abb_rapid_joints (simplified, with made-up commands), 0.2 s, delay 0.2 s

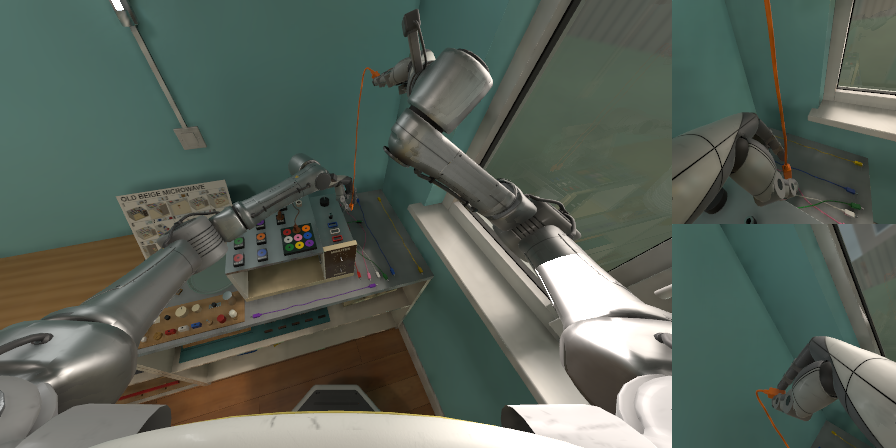R joints 57 36 -36 128 5 -96 125, 679 -100 1480, 71 58 -39, 68 -72 16, 1, tips 16 38 135, 17 62 136, 7 48 68, -11 46 61. L joints 55 22 -51 76 65 -53 29, 722 -54 1070, -26 -39 -88, -86 52 3, 16, tips 15 -28 134, 16 -74 135, 7 -47 81, -11 -43 72. Torso joints 939. Base. Head 0 49. Camera 136 0 1635, 66 0 -75, 0 -100 0
T_ROB_R: MoveAbsJ [57.0,35.5,-35.6,127.8,5.4,-96.2,125.0], v10, fine, tool0;
T_ROB_R: g_MoveTo 0.7;
T_ROB_R: Set_thumb [16.5,38.3,134.7];
T_ROB_R: Set_index [17.1,62.1,135.7];
T_ROB_R: Set_middle [7.1,48.4,68.4];
T_ROB_R: Set_ring [-10.9,46.1,60.9];
T_ROB_L: MoveAbsJ [54.9,22.0,-50.7,76.4,64.7,-52.7,29.2], v10, fine, tool0;
T_ROB_L: g_MoveTo 16.5;
T_ROB_L: Set_thumb [14.8,-27.6,134.3];
T_ROB_L: Set_index [16.3,-73.9,135.1];
T_ROB_L: Set_middle [6.8,-46.8,80.6];
T_ROB_L: Set_ring [-10.7,-43.3,71.8];
Set_torso [939.5];
Set_base [0.0,0.0,0.0];
Set_head [0.0,48.7];

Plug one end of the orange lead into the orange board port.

T_ROB_R: MoveAbsJ [56.9,35.5,-35.7,127.8,5.3,-96.1,125.0], v10, fine, tool0;
T_ROB_R: g_MoveTo 0.0;
T_ROB_R: Set_thumb [18.5,46.4,132.6];
T_ROB_R: Set_index [18.6,53.1,132.7];
T_ROB_R: Set_middle [6.9,48.5,68.1];
T_ROB_R: Set_ring [-10.9,46.1,61.0];
T_ROB_L: MoveAbsJ [55.0,22.4,-51.2,76.4,66.0,-51.5,29.0], v10, fine, tool0;
T_ROB_L: g_MoveTo 7.5;
T_ROB_L: Set_thumb [16.3,-34.7,134.3];
T_ROB_L: Set_index [16.5,-68.5,135.2];
T_ROB_L: Set_middle [6.7,-46.9,81.1];
T_ROB_L: Set_ring [-10.7,-43.3,71.9];
Set_head [-0.1,48.7];
